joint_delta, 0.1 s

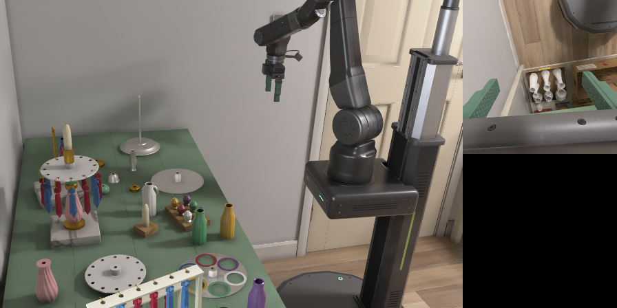R joints 61 28 92 0 61 -61, 217 -422 229, 0 0 -100, 0 100 0, 110. Torso joints 449. Base. Camera 790 1411 867, -21 -88 -43, -98 20 6

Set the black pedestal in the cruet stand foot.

R500499501500500500500 B551496520
